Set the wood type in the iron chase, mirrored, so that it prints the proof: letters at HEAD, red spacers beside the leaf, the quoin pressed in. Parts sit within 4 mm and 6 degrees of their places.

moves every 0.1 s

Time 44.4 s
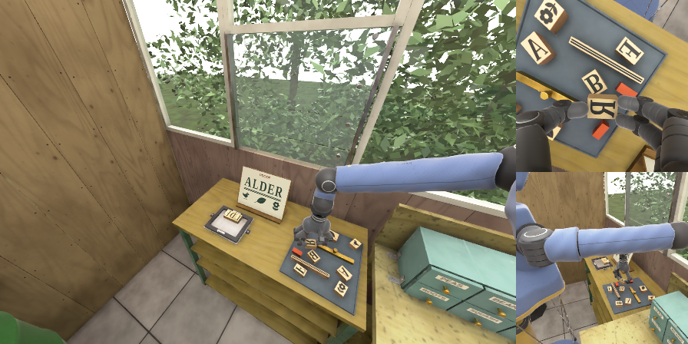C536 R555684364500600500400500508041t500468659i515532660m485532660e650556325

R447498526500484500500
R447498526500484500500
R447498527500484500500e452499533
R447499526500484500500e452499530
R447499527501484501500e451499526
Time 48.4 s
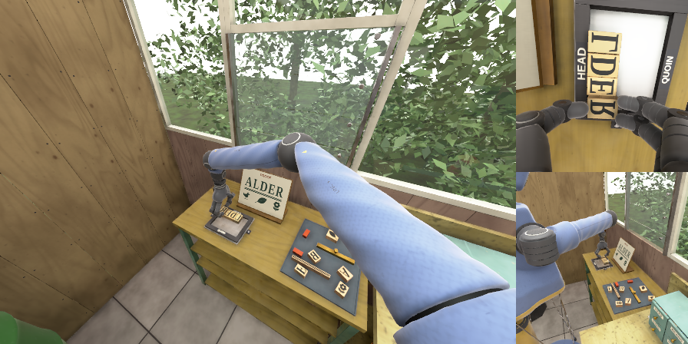C536 R448694422499600498453498412041t500468659i515532660m485532660e528564360

R500503499
R500503499
R500503499
R500502499
R499501499
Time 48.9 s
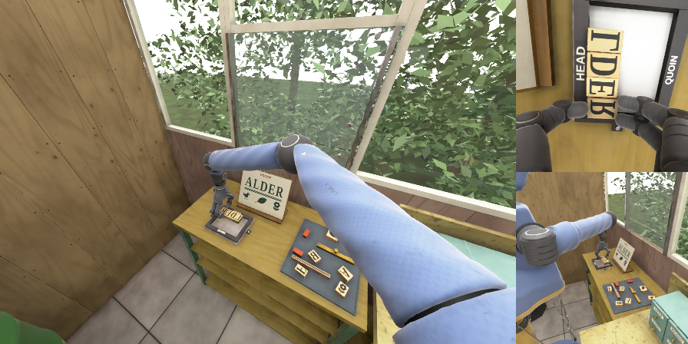C536 R448696422499600498453498412041t500468659i515532660m485532660e527566359

R499501499
R500502500
R500501501
R500500501
hold
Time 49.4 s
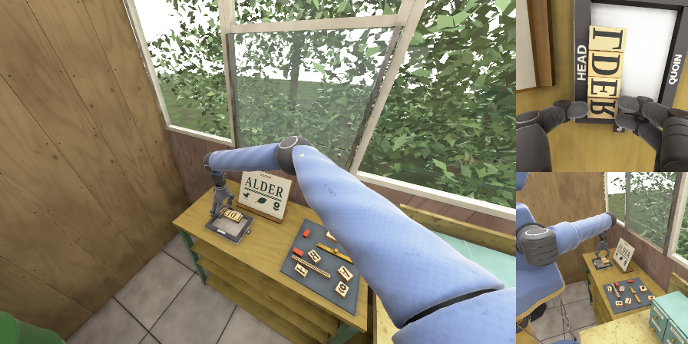C536 R448697423499600498453498412041t500468659i515532660m485532660e527567359

hold
Rt500504498i500497499m500497499
R500498499t500501499i500499500m500499500
Rt500499500i500501500m500501500
R500496498t500498500i500502500m500502500
R501487497500501500500t500496500i500504502m500504502
R506477496500502500500t500496501i500503501m500503501
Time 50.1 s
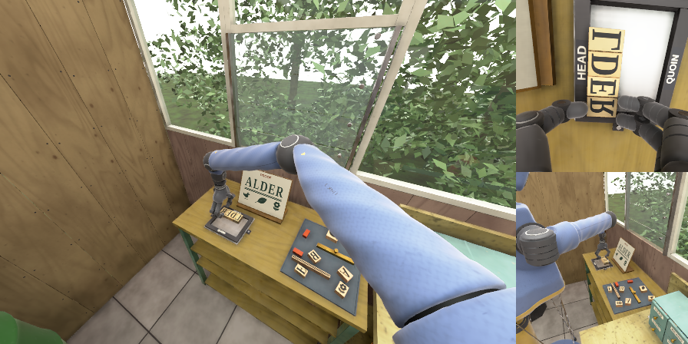C536 R448695422499600498452498412045t500466659i515534661m485534661e528565359

R521472488500508500500e532480506
R536473478500515500500e553480509
R548482471500520500500e566490507
R553491467499522500500e569500504
R555497465499523500500e570506500
